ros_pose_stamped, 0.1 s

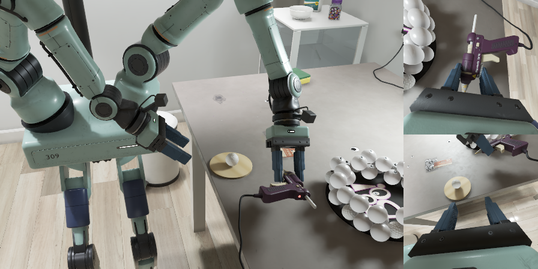R 192 226 105, 11 76 -64, 99 -13 1, 64. L 316 459 69, 65 -16 -75, -10 -99 12, 43. Camera 953 92 635, -82 20 -53, 23 97 0
right_pose: {position: {x: 0.1924, y: 0.2259, z: 0.1049}, orientation: {x: -0.680, y: -0.596, z: -0.323, w: 0.278}}
right_gripper: {position: 0.0640}
left_pose: {position: {x: 0.3161, y: 0.4594, z: 0.0689}, orientation: {x: 0.934, y: -0.026, z: 0.348, w: 0.074}}
left_gripper: {position: 0.0431}

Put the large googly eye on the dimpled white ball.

right_pose: {position: {x: 0.1923, y: 0.2260, z: 0.1048}, orientation: {x: -0.680, y: -0.597, z: -0.322, w: 0.277}}
left_pose: {position: {x: 0.3492, y: 0.4839, z: 0.0569}, orientation: {x: 0.956, y: -0.067, z: 0.286, w: 0.029}}
left_gripper: {position: 0.0333}
